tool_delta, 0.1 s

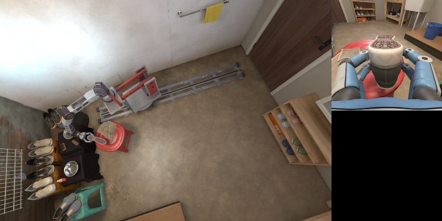R -1077 1782 239, 92 27 -28, -26 -9 -96, 48, tips 18 -35 146, 18 29 145, -18 29 145, -18 -33 146. Base. Camera 2340, -8 95 31, 100 8 0

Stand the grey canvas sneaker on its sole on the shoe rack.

R549507482494496469485t501513497i500478493m500478493r500527492 B500500500
